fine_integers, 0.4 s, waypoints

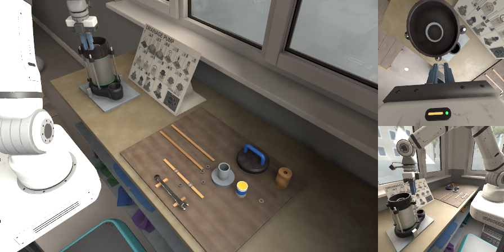R 437 430 281, 1 1 -100, 70 -71 0, 14. Base. Camera 45 -650 809, 49 55 -68, 74 -67 -1
43729,42971,28064,-29036,-11892,-132,1436,0,0,0

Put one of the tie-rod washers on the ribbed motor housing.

43781,44127,28077,-28991,-12018,-123,1152,-7,1,0
